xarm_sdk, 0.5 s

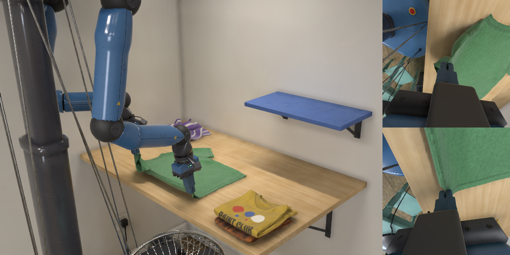R 314 -204 49, 14 -3 -99, 99 0 14, 3. L 286 100 122, 15 -7 -99, 99 4 15, 2. Base. Camera -615 -1298 815, 61 71 -34, 75 -66 -4
right.set_servo_cartesian([314.2, -203.6, 48.7, 171.8, 1.6, 89.9])
right.set_gripper_position(29)
left.set_servo_cartesian([285.7, 99.7, 121.9, 171.5, 4.5, 91.7])
left.set_gripper_position(22)
base.move(0.0, 0.0, 0.0)

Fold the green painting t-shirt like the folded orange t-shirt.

right.set_servo_cartesian([334.6, -204.0, 56.1, 174.5, 1.2, 90.0])
right.set_gripper_position(1)
left.set_servo_cartesian([329.7, 98.4, 126.9, 174.2, 3.4, 95.6])
left.set_gripper_position(0)
